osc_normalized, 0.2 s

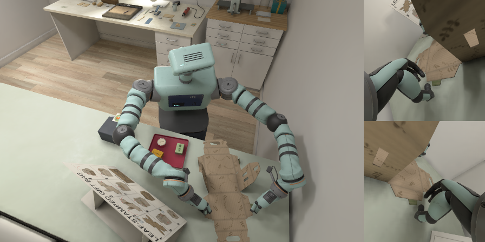R 696 13 23, 9 11 -99, 61 78 14, 11, tips 14 22 90, 14 56 91, 6 37 62. L 707 241 23, 7 -12 -99, -53 84 -14, 11, tips 14 -23 90, 15 -56 91, 5 -37 63. Base. Camera 941 -102 872, -65 7 -76, 8 100 2

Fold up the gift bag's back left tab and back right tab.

[0.006, 0.001, -0.006, 0.000, 0.000, 0.000, 0.71, 0.000, 0.000, 0.000, 0.000, 0.000, 0.000, 0.000, 0.000, 0.000, 0.003, 0.000, -0.002, 0.000, 0.000, 0.000, 0.72, 0.000, 0.000, 0.000, 0.000, 0.000, 0.000, 0.000, 0.000, 0.000, 0.000, 0.000, 0.000]
